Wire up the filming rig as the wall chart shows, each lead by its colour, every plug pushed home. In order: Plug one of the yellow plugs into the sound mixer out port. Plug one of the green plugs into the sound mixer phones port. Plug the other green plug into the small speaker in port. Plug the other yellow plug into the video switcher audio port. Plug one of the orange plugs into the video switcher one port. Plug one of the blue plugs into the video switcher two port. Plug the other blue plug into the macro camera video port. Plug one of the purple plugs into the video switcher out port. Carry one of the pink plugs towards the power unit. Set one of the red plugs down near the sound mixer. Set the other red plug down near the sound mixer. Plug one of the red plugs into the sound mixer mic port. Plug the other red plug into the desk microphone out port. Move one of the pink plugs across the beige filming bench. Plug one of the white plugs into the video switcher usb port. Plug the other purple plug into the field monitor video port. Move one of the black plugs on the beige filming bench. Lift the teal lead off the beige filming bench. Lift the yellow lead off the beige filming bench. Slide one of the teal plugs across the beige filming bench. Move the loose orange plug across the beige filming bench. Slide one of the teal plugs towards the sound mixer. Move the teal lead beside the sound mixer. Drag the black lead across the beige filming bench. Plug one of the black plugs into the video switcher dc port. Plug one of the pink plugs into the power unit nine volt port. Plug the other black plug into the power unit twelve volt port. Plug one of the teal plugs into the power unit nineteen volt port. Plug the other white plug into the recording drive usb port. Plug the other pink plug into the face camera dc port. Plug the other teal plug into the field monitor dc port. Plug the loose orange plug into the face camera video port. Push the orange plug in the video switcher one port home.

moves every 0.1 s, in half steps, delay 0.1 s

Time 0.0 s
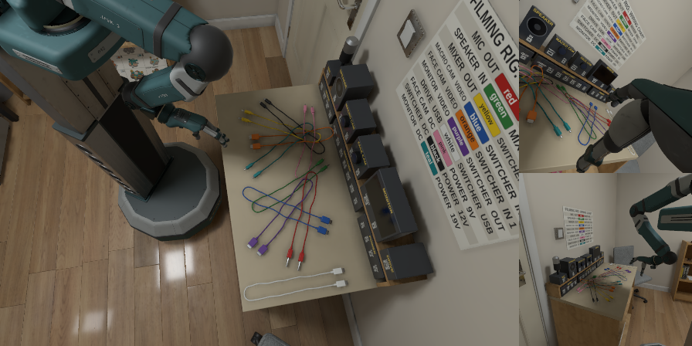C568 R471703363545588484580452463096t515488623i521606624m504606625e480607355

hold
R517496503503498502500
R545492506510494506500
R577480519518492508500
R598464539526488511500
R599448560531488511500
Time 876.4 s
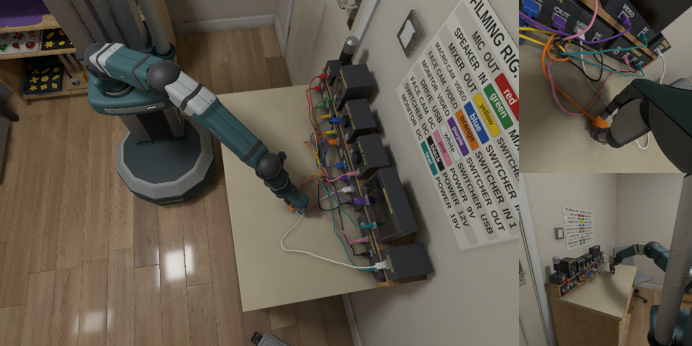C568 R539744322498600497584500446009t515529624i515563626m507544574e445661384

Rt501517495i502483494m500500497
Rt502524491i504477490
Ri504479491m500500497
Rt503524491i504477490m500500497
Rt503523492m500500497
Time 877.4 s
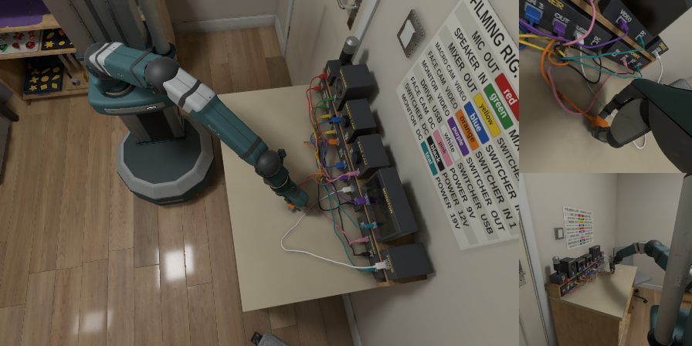C568 R538740323498600497584500446006t515531624i517561625m507544566e445659385

R497480505
R499492502
Rt504524491m500501498
hold
hold
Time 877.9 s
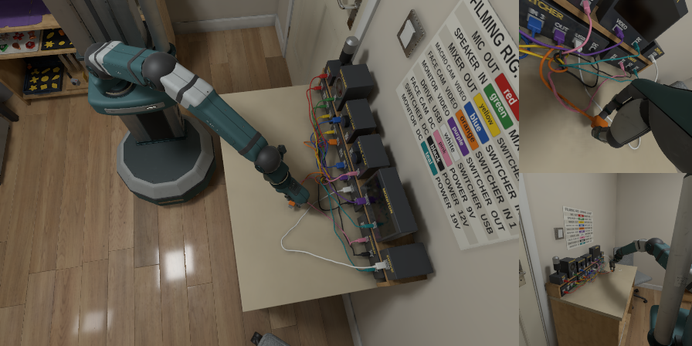C568 R538736324498600497584500446007t515531624i517561625m507545563e444656386

R497500501503502499500
R494498506513516498500
R488494512525532496500
R484490519536548498500
R481490524540556498500
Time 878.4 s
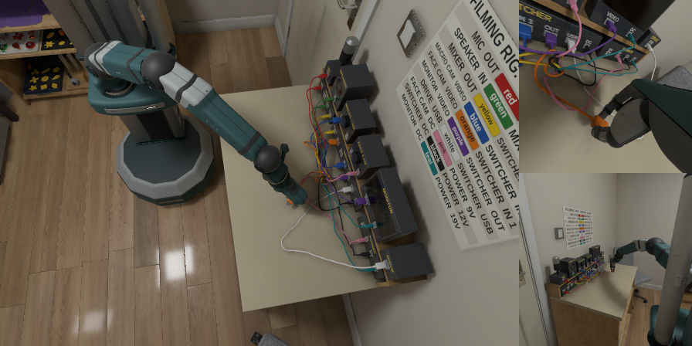C568 R536736326500600509575506434007t516531624i517561625m507545562e443656386

R479490527542562499500t505523492i502477491
R478492529541566501500
R482496531540566503500
R488498537538566506500
R492498542535568507500
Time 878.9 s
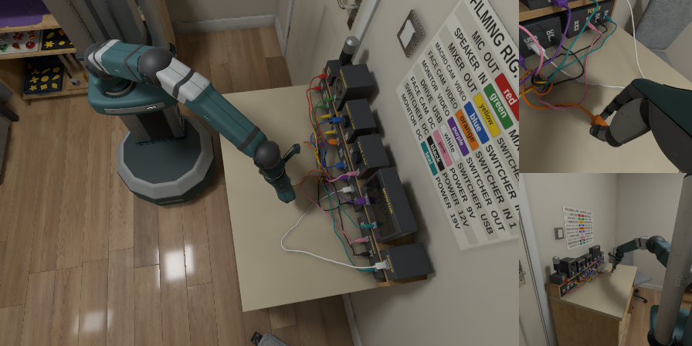C568 R532734335515590541529536411006t519532624i515561625m507545562e442653387

R493500544533570510500t500523491
R493502547531568514500
R497504549528568516500
R501504549523572516500
R504506549519572516500
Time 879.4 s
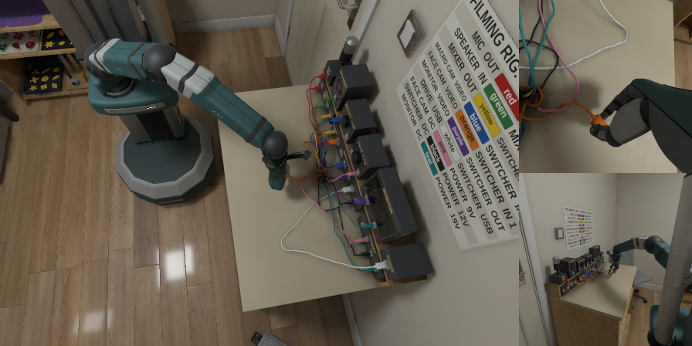C568 R531734348536580548470559425006t519532624i515562626m507545562e444653390

R509508547515572518500t499522492i504476490
R514512548512574519500
R517512547507574520500
R517512547504574521500
R516516540501570519500
